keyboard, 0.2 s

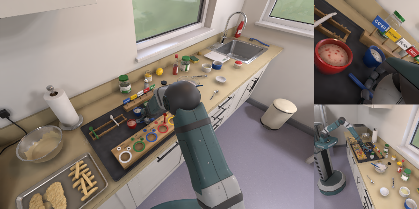R -74 753 608, 2 100 -4, -37 5 93, 0, tips 18 36 105, 19 55 106, 7 43 72. Base. Head -2 44. Camera 752, 0 70 71, 100 0 0

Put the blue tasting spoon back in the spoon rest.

> r3 middle 0 0 -3
